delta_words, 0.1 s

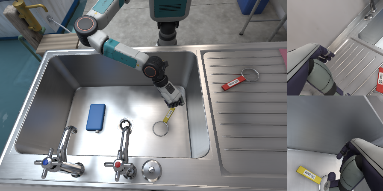R 72 735 367, -7 99 -9, 79 0 -61, 20, tips 17 21 105, 17 75 106, 7 37 87, -9 31 79, -18 32 70. L 392 366 346, 0 100 0, 24 0 97, 93, tips 15 10 122, 21 -103 119, 4 -105 123, -13 -106 119, -28 -102 98. Camera 886, -7 87 49, 100 8 0

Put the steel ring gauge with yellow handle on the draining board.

R left 10 down 33 near 7 tipnear 1 ccw 3 open 1t500500500i500500500m500500500r500500500l500500501 L right 0
